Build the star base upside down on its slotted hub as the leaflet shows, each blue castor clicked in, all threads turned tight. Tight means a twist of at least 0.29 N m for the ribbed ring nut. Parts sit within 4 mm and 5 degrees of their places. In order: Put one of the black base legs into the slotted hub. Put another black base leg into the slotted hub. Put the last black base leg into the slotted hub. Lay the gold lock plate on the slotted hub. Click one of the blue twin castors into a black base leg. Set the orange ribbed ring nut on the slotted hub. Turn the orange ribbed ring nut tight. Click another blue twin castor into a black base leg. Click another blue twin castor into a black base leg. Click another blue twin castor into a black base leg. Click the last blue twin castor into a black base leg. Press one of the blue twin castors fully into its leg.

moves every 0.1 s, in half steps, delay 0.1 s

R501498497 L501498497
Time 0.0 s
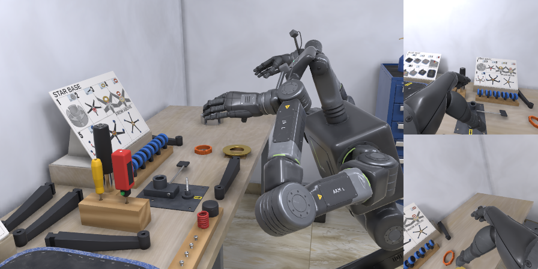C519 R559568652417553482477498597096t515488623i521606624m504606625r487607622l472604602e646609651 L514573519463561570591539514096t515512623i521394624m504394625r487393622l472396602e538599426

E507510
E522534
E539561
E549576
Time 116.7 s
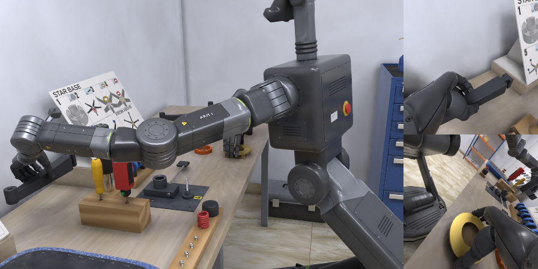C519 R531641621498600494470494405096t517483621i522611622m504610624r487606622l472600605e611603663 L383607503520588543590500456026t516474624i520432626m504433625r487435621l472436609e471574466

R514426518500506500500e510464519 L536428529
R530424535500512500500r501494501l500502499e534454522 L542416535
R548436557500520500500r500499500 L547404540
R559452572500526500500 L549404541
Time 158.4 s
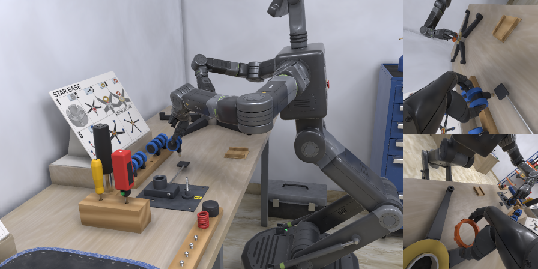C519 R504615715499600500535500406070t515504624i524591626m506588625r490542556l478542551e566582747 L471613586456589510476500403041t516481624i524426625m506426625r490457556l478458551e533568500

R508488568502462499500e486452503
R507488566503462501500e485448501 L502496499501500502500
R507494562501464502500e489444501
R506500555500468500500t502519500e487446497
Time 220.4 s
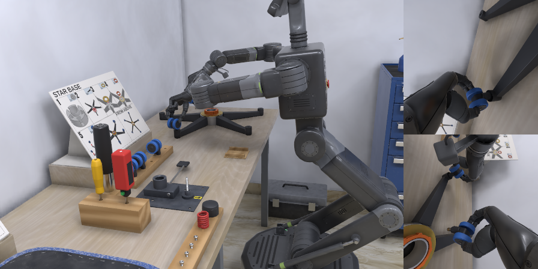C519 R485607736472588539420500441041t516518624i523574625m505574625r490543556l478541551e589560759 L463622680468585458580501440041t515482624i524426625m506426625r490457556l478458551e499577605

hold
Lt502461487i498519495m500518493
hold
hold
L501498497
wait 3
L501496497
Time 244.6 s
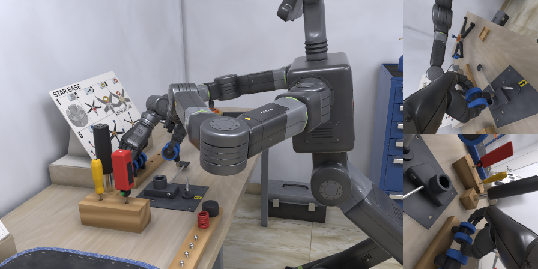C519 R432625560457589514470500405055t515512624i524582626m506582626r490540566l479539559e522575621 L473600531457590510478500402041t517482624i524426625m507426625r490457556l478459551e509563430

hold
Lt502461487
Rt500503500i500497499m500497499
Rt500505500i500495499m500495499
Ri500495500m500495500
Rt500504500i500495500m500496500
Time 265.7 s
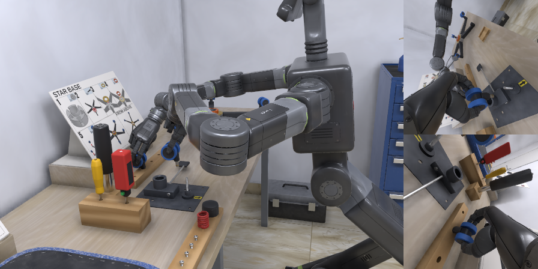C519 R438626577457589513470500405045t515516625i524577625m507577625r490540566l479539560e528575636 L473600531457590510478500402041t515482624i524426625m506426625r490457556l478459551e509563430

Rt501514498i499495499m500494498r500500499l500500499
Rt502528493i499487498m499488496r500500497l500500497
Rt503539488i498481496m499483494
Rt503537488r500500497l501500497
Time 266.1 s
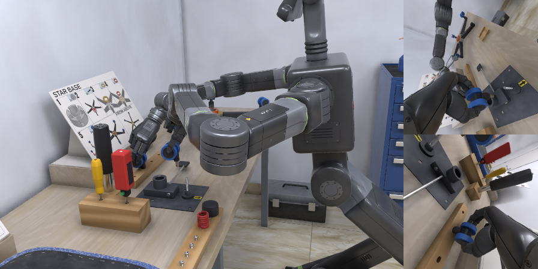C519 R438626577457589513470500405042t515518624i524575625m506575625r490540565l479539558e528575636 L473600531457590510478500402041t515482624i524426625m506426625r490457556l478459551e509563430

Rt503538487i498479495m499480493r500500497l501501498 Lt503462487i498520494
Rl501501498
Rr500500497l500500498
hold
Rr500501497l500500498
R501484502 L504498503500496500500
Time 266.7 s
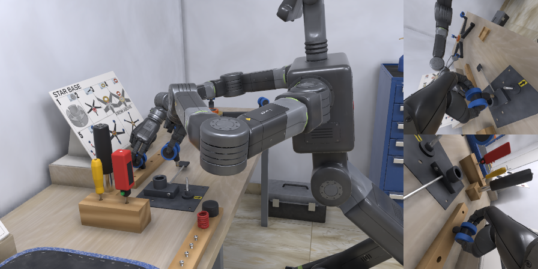C519 R438626577457589513470500405041t515519624i524575625m506575625r490540559l479540554e529575636 L473600531457590510478500402041t515482624i524426625m506426625r490457556l478459551e509563430

R503460501 L504500507500488500500
R508434507r500501499l500501498 L505500511500480500500
R515418517501502502500 L506500512501474502500
R529424539501506502500 L507500514499470503500
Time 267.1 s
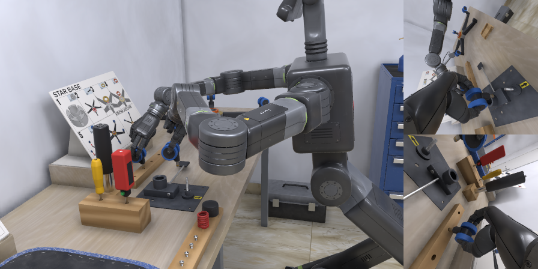C519 R438619577457589513470500404041t515519624i524575625m506575625r490541557l479540552e529572637 L473600531456590506486500401041t515482624i524426625m506426625r490457556l478459551e508564431

R551442564501508502500r499501499l500501499e540466565 L506502517501466502500
R563460584500510500500e559474580 L505502518501464502500
R568468589500510500500e567480578 L506502517501464502500
R567474587500510500500e570486572 L506502517500464500500
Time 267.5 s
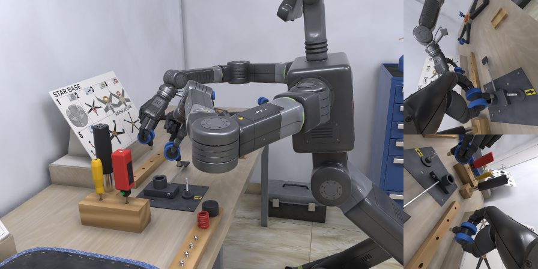C519 R447606589457589516465500406041t515519624i524575625m506575625r490542556l478542551e537565650 L474601534455589496510501400041t515482624i524426625m506426625r490457556l478459551e504564435

R566472585501510502500e574488566 L505500515500462500500
R561474581500508500500e574490557 L504500516499464503500
R556476575500508500500 L504502516499464503500
R550478562500508500500 L505502515501464502500
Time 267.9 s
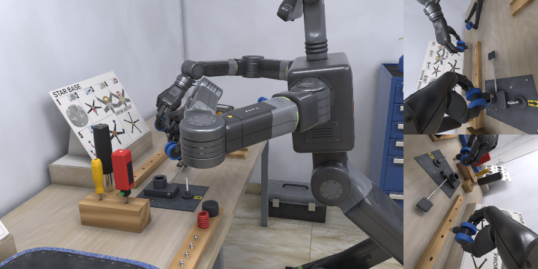C519 R461600607457588519459500409041t515519624i524575625m506574625r490542556l478542551e554562664 L474602537457589484536501407041t515482624i524426625m506426625r490457556l478459551e497565444

R542482551502506499500 L505502513501464502500
R532484540502504499500 L505500513499468503500
R522488529 L502500513499472503500
R515492517500502500500 L503500510498476501500
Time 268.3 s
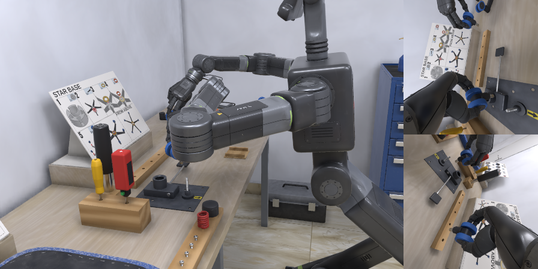C519 R470597619458588522455500411041t515519624i524575625m506574625r490542556l478542551e565561670 L475603540461589474558502419041t515482624i524426625m506426625r490457556l478459551e491566455

L504502507500480500500
L503500505500484500500e488496529
L502500504500488500500
L501498502500492500500
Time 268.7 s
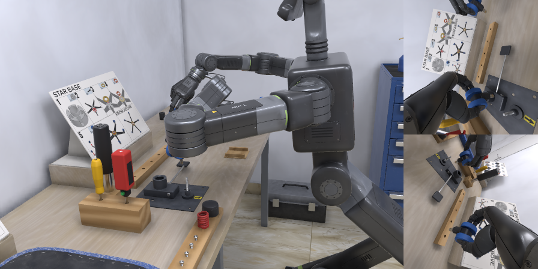C519 R472596621458588522454500411041t515519624i524575625m506574625r490542556l478542551e568561671 L476603541466588468570502429041t515482624i524426625m506426625r490457556l478459551e488567463

hold
hold
L503498496
hold
hold
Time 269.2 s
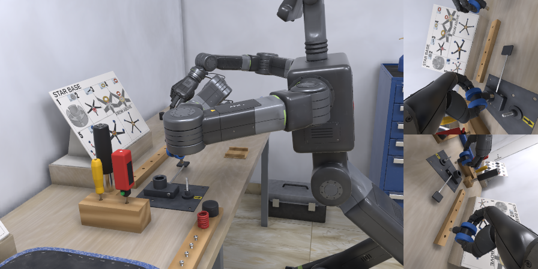C519 R472596621458588522454500411041t515519624i524575625m506574625r490542556l478542551e568561671 L476603542467588467573502431041t515482624i524426625m506426625r490457556l478459551e487567465

hold
R501498497
hold
hold
R501496497
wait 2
Rt502538487r500501499 B500497501
B500492503
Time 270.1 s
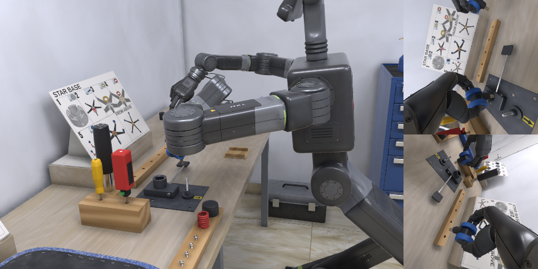C519 R472596621458588522454500411041t515519624i524575625m506574625r490542556l478542551e567561671 L476604542467588467573502431041t515482624i524426625m506426625r490457556l478459551e487567465

R503498501 B500486504
B500479506
B500474508
B500469510
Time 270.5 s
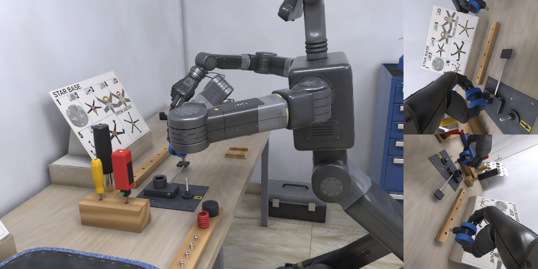C519 R472596625458588521455500411040t514519624i524574625m506575625r490543556l478542550e567561676 L478604546467589467574502432041t515482624i524426625m506426625r490457556l478459551e490567469

B501463511
B501458513
B501454514
B501450516
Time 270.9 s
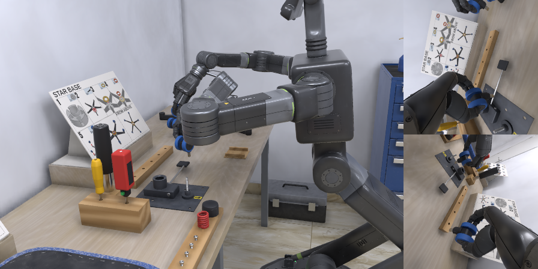C519 R474596637457588520459500409040t514519624i524574625m506575625r490543556l478542550e567561691 L482604559469588466576502435041t515482624i524426625m506426625r490457556l478459551e497567481

B501445517
B501443518
B501439519
B501437520
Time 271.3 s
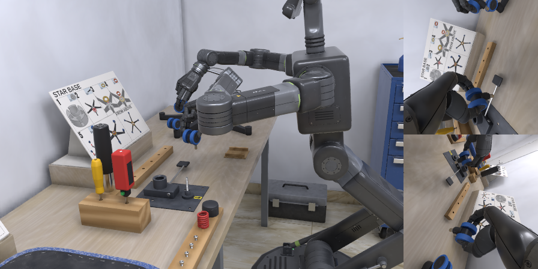C519 R475596654456588517463500407040t514519624i524574625m506575625r490543556l478542550e565561712 L488604576470588464579502439041t515482624i524426625m506426625r490457556l478459551e506567499

B501435520
Lt502462487i498520495m500519493 B501434520
B502432521
B502434521
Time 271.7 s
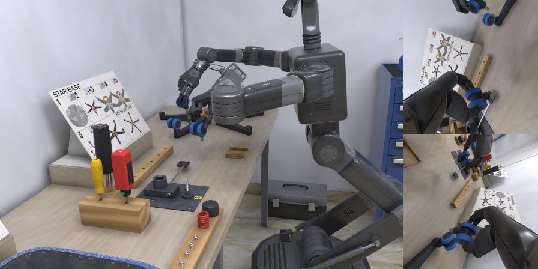C519 R476596675455588515469500405040t514519624i524574625m506575625r490543556l478542550e562561738 L493604598473588462583502444041t514482624i524426625m507426625r490457556l478459551e516567521

Rt505538487m500480494 B501433521
B501433521
B501435520
Lt504462488 B501437519
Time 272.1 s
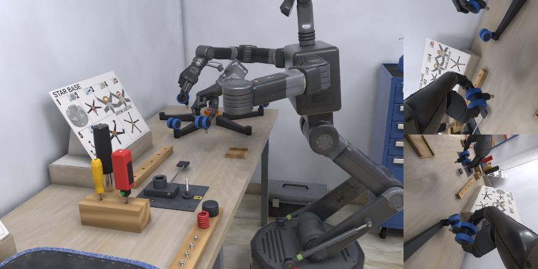C519 R475596696454588511476500403041t514519624i524574625m506575626r490543556l478542550e557561764 L497603620475588460586502450041t514482624i524427625m507426625r490457556l478459551e525567545

B501437519
B501440519
B501445517
Lt505462487 B501449516
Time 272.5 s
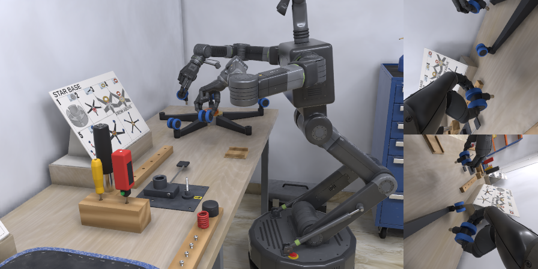C519 R473596715453588509481500402041t515519624i524574625m506574626r490543556l478542550e551561788 L500603641478588459589502455041t514482624i524427625m507426625r490457556l478459551e532567567

B501452515
B501457514
B501461512
B500467510
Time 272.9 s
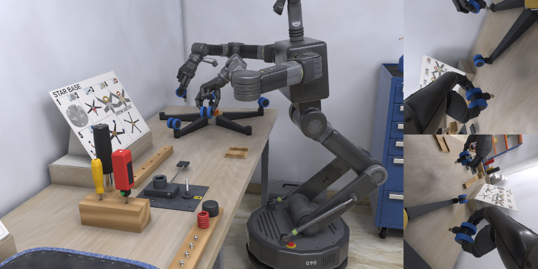C519 R471596729453588507486500401041t515519624i524574625m506574626r490543556l478542550e545561806 L501603656479588458591502459041t515482624i524427625m507426625r490457556l478459551e537567585

B500471509
B500478507
B500484505
B500489503
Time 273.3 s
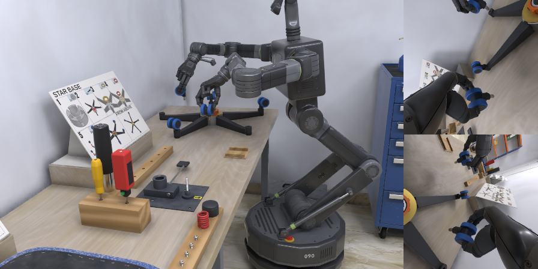C519 R470596737453588505488500401041t515519624i524574625m506574626r490543556l478542550e542561817 L501603665480588457592502461041t515482624i524427625m507426625r490457556l478459551e539567595

hold
hold
hold
hold
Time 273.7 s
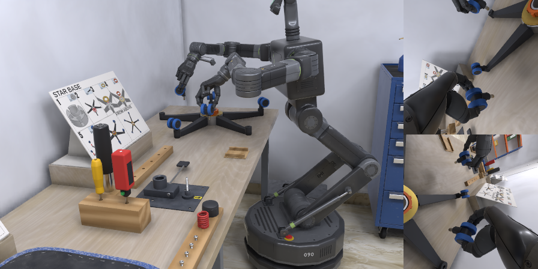C519 R469596738453588505488500401041t515519624i524574625m506574626r490543556l478542550e541561819 L501604666481588458592502461041t515482624i524427625m507426625r490457556l478459551e540567598

hold
R485502512500502500500 L513498505500492500500
R466506522500506502500 L527500507500484500500
R449510534502508502500 L538502512500476500500e474492535
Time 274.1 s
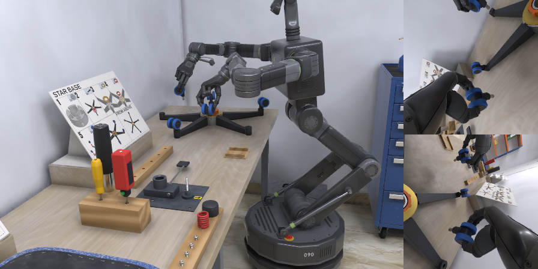C519 R467597740453588506487500401041t515519624i524574625m506574626r490543556l478542550e541561819 L503604666482588457594502465041t515482624i524427625m507426625r490457556l478459551e539567599

R438514541502510502500 L546502515498470500500e465476546
R429518548502512502500 L550500519498466502500t505461487e460454559
R423518551502514502500 L554502518500466502500e467420562
R423516551502514502500 L554502518498464500500e470398572
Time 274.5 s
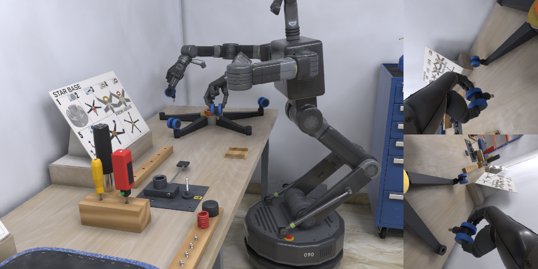C519 R453601749453588511479501402041t515519624i524574625m506574626r490543556l478542550e539563817 L513605669491588454599503486041t516482624i524427625m507426625r490457556l478459551e533562608

R429516546502512502500 L556500516498462500500e476400579
R444526536502510502500 L556502516498462500500e481424581
R457532527500508504500 L556502514500462500500e488440576
R477540515 L556504514500462498500e492456571
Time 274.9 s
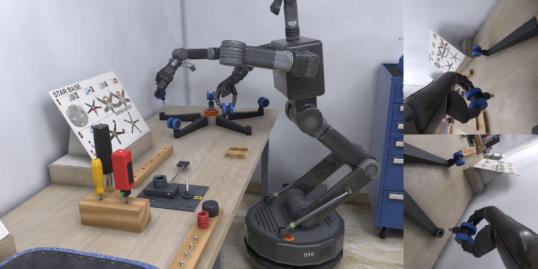C519 R440606759454587516472502404041t515519624i524574625m506574626r490543556l478542550e534565812 L525606672503588452599504513041t516482624i524427625m507426625r490457556l478459551e528543624

R494534503e500504496 L554500516500462500500e496456571
R504534498e500514496 L556502516498464500500e502464570
R504522498 L554502514498466498500e503468562
R502512498 L548502515500468498500e506470554
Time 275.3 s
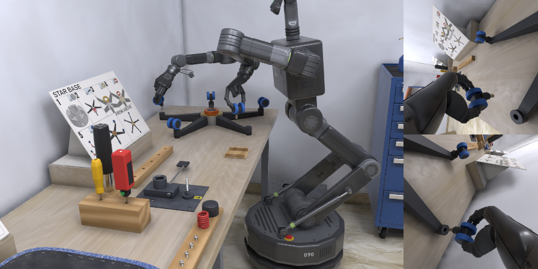C519 R437614760453587516471502404041t515519624i524574625m506574626r490543556l478542550e534568811 L536606675515587454592504538041t516482624i524427625m507426625r490457556l478459551e527534639

L540502512500472498500e507474542
R502494498 L533500508500478500500e506484534
L529500507500482500500e500498522
L523500506500486500500e495510513
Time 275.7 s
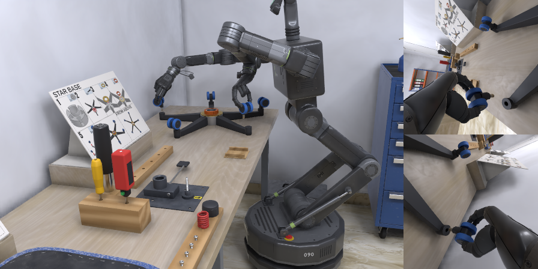C519 R438615760453587516471502404041t515519624i524574625m506574626r490543556l478542550e534569811 L545607678523587457584505555041t516482624i524427625m507426625r490457556l478459551e529529649

L516498502500490500500e492518503
L510498501500494498500
Rt505538487m499480493
hold
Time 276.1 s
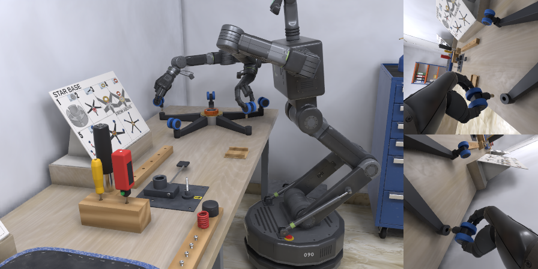C519 R437615760453587516471502404041t515519624i524574625m506574626r490543556l478542550e534569811 L547607679527587458580504560041t516482624i524427625m507426625r490457556l478459551e528531650

hold
hold
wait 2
R504500500505500506500
R506506499506500513500
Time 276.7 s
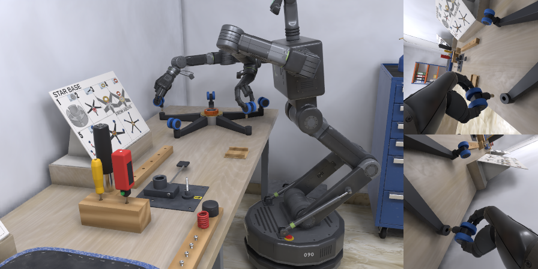C519 R437615760453587516471502404041t516519624i524575625m506574626r490543556l478542550e534569811 L547607679527587458580504560041t516482624i524427625m507426625r490457556l478459551e528531650

R504510500505500511500
R504510500
R502508498
R502508498
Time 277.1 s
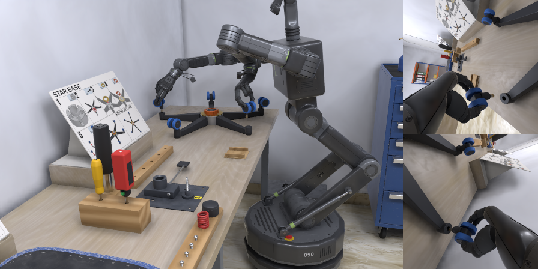C519 R438617761448583519470503405041t516519624i524575625m506574626r490543556l478542550e535570813 L547607679527587458580504560041t516482624i524427625m507426625r490457556l478459551e528531650

R502508498
R502508500
R502508500
R502508498
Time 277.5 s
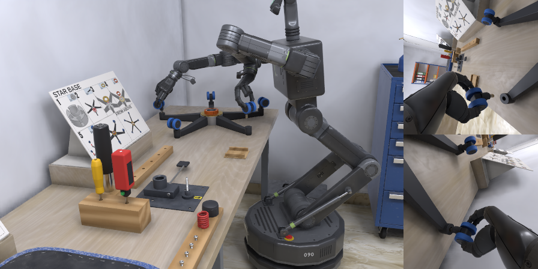C519 R438620761448583519470503405041t516519624i524575625m506574626r490543556l478542550e535572812 L547607679527587458580504560041t516482624i524427625m507426625r490457556l478459551e528531650

R504510498
R504510498 Lt503461487i498519495
R502508500
R502510500
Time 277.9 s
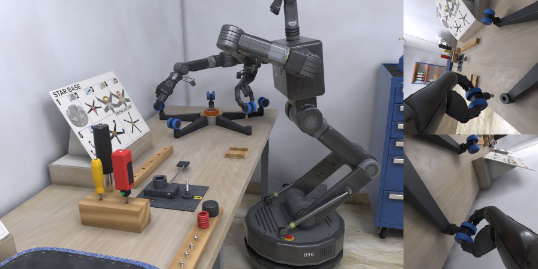C519 R438622761448583519470503405041t516519624i524575625m506574626r490543556l478542550e535573812 L547607679527587458580504560041t516482624i524427625m507426625r490457556l478459551e528531650

R504512498
R506514497
R504520498
R504524500
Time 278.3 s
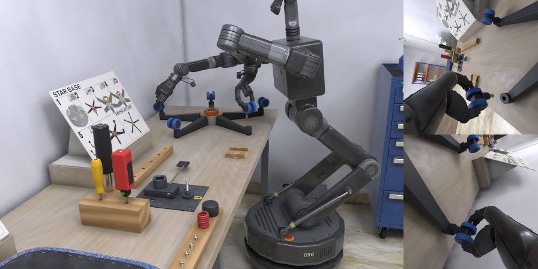C519 R437623761447583519470502405040t514519624i523574625m506574626r490543556l478542550e535573812 L548607679527587458580504560041t516482624i524427625m507426625r490457556l478459551e528531650

R504528500
R504532500
R500500498500500500500
R500498500
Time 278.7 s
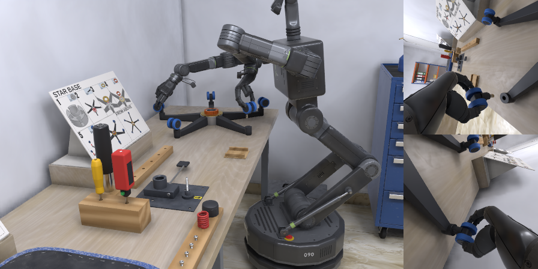C519 R437624761446582519470502405040t513518624i523574625m506574626r490543556l478542550e535574812 L548607679527587458580504560041t516482624i524427625m507426625r490457556l478459551e528531650

Rt505539487
hold
hold
hold
